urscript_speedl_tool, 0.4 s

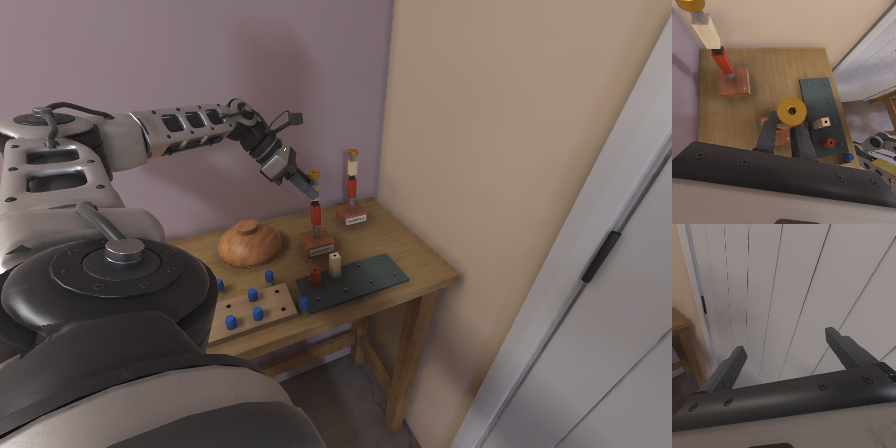R 461 85 -228, 56 18 81, 79 -43 -44, 110. L -54 301 592, 66 75 5, 8 0 -100, 19. Base. Head 55 33. Camera 465, 0 55 83, 100 0 0

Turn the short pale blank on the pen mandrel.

speedl(in_tool([0.000, 0.000, 0.000, 0.00, 0.00, 0.00]), a=5) # right
rq_move(0) # right
speedl(in_tool([0.000, 0.001, 0.000, 0.39, -0.01, -0.46]), a=5) # left
rq_move(223) # left
set_base([0.000, 0.000, 0.000])
set_head([0.00, 0.00])
